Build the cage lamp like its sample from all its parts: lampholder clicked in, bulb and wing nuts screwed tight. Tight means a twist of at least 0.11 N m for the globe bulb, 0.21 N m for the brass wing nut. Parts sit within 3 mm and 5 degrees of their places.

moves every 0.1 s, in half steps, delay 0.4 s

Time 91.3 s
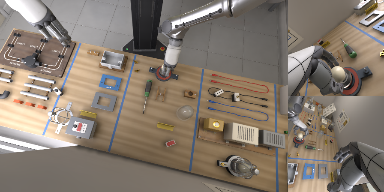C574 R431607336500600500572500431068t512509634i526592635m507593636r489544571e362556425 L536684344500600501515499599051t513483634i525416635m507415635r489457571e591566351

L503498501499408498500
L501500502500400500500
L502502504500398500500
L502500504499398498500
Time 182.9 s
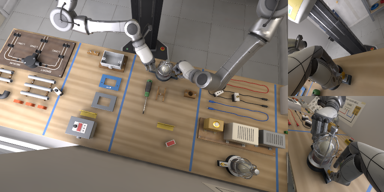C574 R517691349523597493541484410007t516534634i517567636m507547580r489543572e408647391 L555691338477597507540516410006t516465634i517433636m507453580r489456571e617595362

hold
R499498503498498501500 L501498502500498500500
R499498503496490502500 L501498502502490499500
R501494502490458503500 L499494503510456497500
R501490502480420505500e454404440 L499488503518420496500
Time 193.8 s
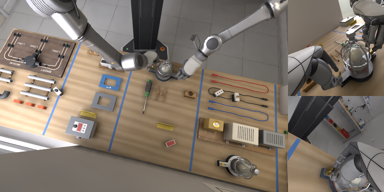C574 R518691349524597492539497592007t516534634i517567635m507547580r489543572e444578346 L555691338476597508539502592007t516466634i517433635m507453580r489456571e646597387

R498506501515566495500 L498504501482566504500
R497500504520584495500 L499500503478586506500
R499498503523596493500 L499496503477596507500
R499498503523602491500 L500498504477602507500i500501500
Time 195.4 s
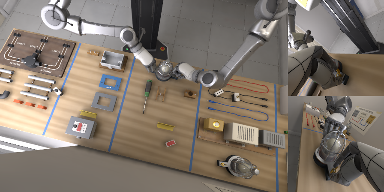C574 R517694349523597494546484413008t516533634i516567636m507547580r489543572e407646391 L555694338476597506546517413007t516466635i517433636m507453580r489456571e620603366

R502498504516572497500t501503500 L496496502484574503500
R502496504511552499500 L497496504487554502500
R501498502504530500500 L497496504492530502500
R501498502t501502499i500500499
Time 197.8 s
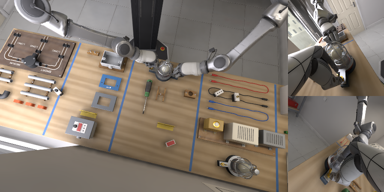C574 R518690350524597492595479523006t516535634i517567636m507547581r489543572e412598358 L555690338478597508596520522007t516466634i517433635m507453581r489456571e644599385

R497510499480412510500e613478481 L497510504519412493500
R498514501484428508500e581502492 L497514504514430493500
R496516502489450505500e549520496 L498514505510452493500
R499512503499492503500e504530500 L495512504501494497500
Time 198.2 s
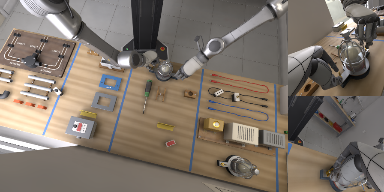C574 R518690349524597492554493584007t516534635i517567636m507547581r489543572e439578347 L555690338476597508553506584007t516466634i517433635m507453581r489456571e646594386

R499510503509534500500 L495510503489534501500
R497506504516566497500 L496504502482566504500
R499500503519584493500 L499498503478586506500
R499498503521596492500 L500498504477596507500
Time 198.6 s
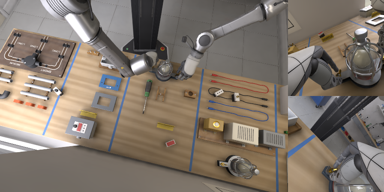C574 R518693349524597493523501597007t516534635i517567636m507547581r489543572e448580346 L555694338476597508523498597007t516466634i517433635m507453581r489456571e643597383

R498498501523602491500t500501499 L500498504477602507500
R498498501524604491500 L499498503477604507500
R499500503523604489500i499500499 L499498503476606509500i500501500
R497500504522604490500 L499498503476606509500t500499500
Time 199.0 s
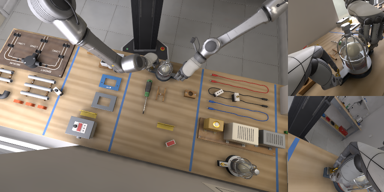C574 R518694349522597493573488567008t516533635i517567636m507547581r489543572e430589349 L555695338477597506573513567007t516466634i517433635m507453581r489456571e646600388

R496500502523606491500 L498498501477604507500
R496502502523606493500t501503499i500501500 L498500501477604507500
R499500503523606493500 L499500503477606507500i500501500
R499498503523606491500e530636599 L499498503476606505500
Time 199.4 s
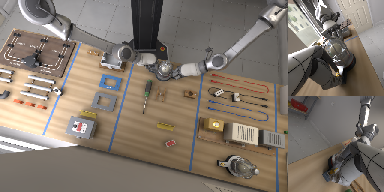C574 R518694350523597493597476495009t516532634i517566635m507547580r489543572e406611365 L555695338477597506597524494008t516466634i516432635m507453581r489456571e640606383

R499498503521606492500i500500501 L497498504476606505500i500502500
R501498502521606492500t501503500e586610572 L498498501476606505500
R501498502522604494500 L498498501476604505500
R501498502522598494500t501504500e615580551 L498496501478600504500t500498500
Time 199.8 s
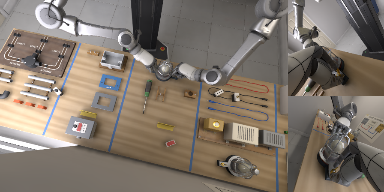C574 R518695349523597494562481424009t516533634i517567635m507547581r489543572e403641388 L555695338476597506562520424007t516466634i516432636m507453580r489456571e625607370

R502498504520590495500 L496496502479590503500i500500499
R502498504516572497500 L496496502484572503500
R502496504511554499500e577524517 L497496504487554502500i500499500
R501496502505530502500 L497496504494532501500
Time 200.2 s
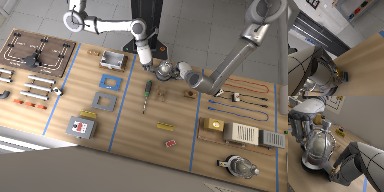C574 R517695349524597494491496400009t516533634i517567636m507547581r489543572e423662402 L555695338476597507491505400007t516467635i517433636m507453580r489456571e610602360

hold
R501496502500502500500
hold
R501496502498496501500 L499496503500496500500t501498499
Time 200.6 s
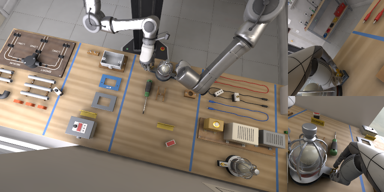C574 R517695350523597493453505412007t516534635i517567636m507547581r489543572e439669407 L555695338477597507453495412007t516466635i517433635m507453581r489456571e605597357

R501494502495478503500 L499494503504478498500
R501492502488456503500 L498492501509458496500
R498490501484434503500e411460463 L498490501515434495500
R498488501480416505500e389440449 L498488501520416495500t500501500
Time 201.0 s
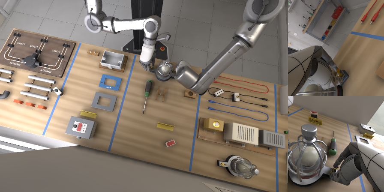C574 R517694350523597493453505412007t516534635i517567636m507547581r489543572e439669407 L555695338477597507453496412007t516466635i517433635m507453581r489456571e605597357

R498486501478404506500t500499500e384420443 L499486503522404494500
R499484503477398507500t500498500e391404439 L501486502523398493500
R497484504477396507500e404390433 L502486504524396495500
R497486504478396506500e424378425 L502486504524396495500e575508555
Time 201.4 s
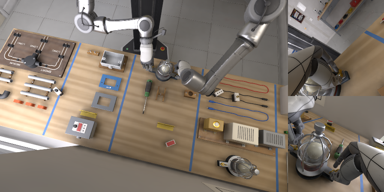C574 R518693349522597492498493400005t516536634i517567636m507547581r489543572e422661400 L555693338477597507498507400005t516465634i517433635m507453581r489456571e611601360

R497492504478396506500t500499500e452366414 L502490504524396495500e574502558
R498496501478394504500e484354401 L501496502523396493500
R498498501478394506500 L501498502522396494500
R497496499478396506500 L499498503522396494500
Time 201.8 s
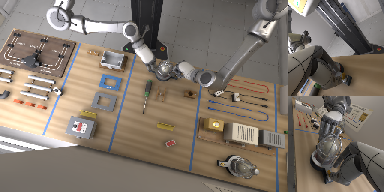C574 R518690350522597492568479430007t516535634i517567636m507547581r489543572e403639386 L555690338478597508568521430006t516466634i517433635m507453581r489456571e627604370

R496496497477398507500 L502498504522396494500
R496496497477398509500 L500498504522396494500
R496496495478396510500e652376427 L500498504522398494500
R496498495478396510500 L497498504522398494500
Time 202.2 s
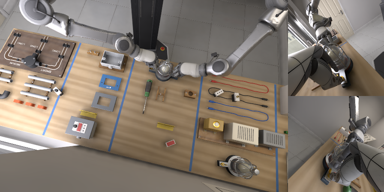C574 R518690350523597492597477503007t516534634i517567636m507547581r489543572e406607363 L555690338478597508598522502007t516466634i517433635m507453581r489456571e641602383

R496506500478402510500 L496504502521402492500
R496512502480412510500 L497510504519412493500
R496514502484428508500e587496492 L500514504514430493500
R498514501487450506500i500500499e543522497 L499516507510452493500
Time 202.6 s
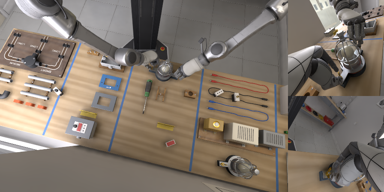C574 R518690350524597492568489573008t516534634i517567636m507547581r489543572e433581348 L555690338477597508568510573007t516466634i517433635m507453581r489456571e646594386

R500514500497492504500e492540502 L497512504501492497500
R497512499509534500500e452548505 L494506501489534501500
R498508501515566495500e426542511 L494502501482566504500
R499502503521586492500 L496500502478586506500
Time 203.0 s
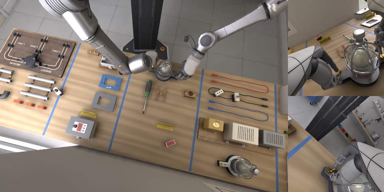C574 R518693350524597492521502598008t516534634i517567636m507547581r489543572e450579346 L555693338476597508521498598007t516466634i517433635m507453581r489456571e641594381

R499500503523596491500i499499500 L502500504477598507500
R499500503523602491500 L503502505477602507500
R498498501523604491500 L504500503477604507500
R498498501523604489500 L501500502475606508500i500502500
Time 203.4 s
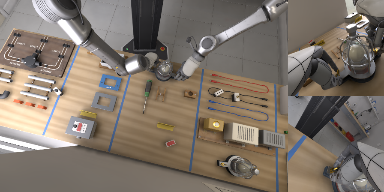C574 R518694350522597493560492580008t516534634i517567635m507547581r489543572e435587348 L554694337477597507559509580007t516466634i517432636m507453581r489456571e644597386

R498500501523604489500t500502500 L501500502476606509500t500501501
R498502501523604491500 L500500500477604509500i500502499
R498502501523606493500 L498500501477604507500i500503499
R499498503523606493500e495646605 L498500501475606508500
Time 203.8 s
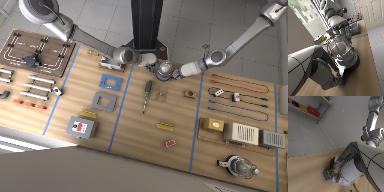C574 R518694350523597493597478514009t516532634i517567635m507547580r489543572e411604360 L555694338477597507597522513006t516465634i516431636m507453581r489456571e642607387

R500498504521606492500t501503500e526634592 L498500501477606507500
R500498504521606492500 L499498503476606505500
R501498502521604492500e582610569 L498498501476606505500
R502500504522604494500 L498498501476604505500
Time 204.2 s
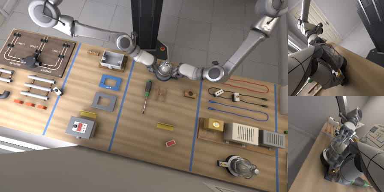C574 R518695349523597494576479438008t516533635i517567635m507547580r489543572e402633382 L555695338476597506575523438007t516466635i517433635m507453580r489456571e629610374

R502498504522598494500e615582549 L498498501478598504500
R502498504520590495500t501503499i500500501 L497496504479590503500
R504498503514572498500e601542529 L497496504484574503500t500500499
R504498503511554499500 L499496503487554502500t500499499i500499500
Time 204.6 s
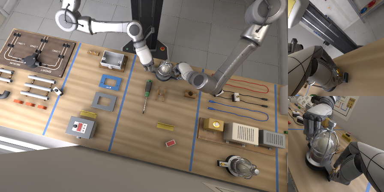C574 R517695349524597494508491401008t516534635i517567635m507547580r489543572e417657398 L555695338476597507508509401007t516467635i517434635m507453580r489456571e614606363

R502498504507530501500 L496498502494530501500
Ri500500499
L499498503
Rt500502499 Lt500499500
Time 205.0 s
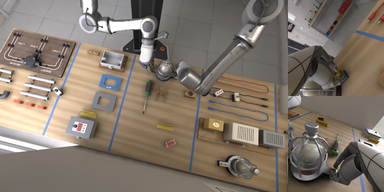C574 R517695350524597493455504411007t516534635i517567636m507547580r489543572e437668406 L555695338477597507456496410008t516467634i517434635m507453580r489456571e607600358

R501496502
Lt500498500
Rt500501499
L500498504
